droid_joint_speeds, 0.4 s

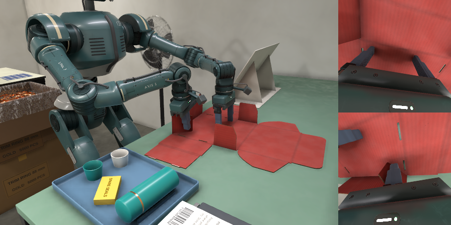R joints 59 11 -65 81 63 -90 56, 482 19 37, 0 22 -98, 7 -97 -22, 0. L joints 65 25 -70 70 63 -87 44, 566 163 15, 7 0 -100, 5 -100 0, 106. Torso joints 332. Base. Camera 934 -671 401, -57 74 -35, 80 60 -3

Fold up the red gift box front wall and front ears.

[-0.09, -0.05, -0.06, 0.19, -0.09, -0.02, 0.22, 1.00, 0.00, 0.00, 0.00, 0.00, 0.00, 0.00, 0.00, 0.04, -0.001, 0.000, 0.000, 0.000]
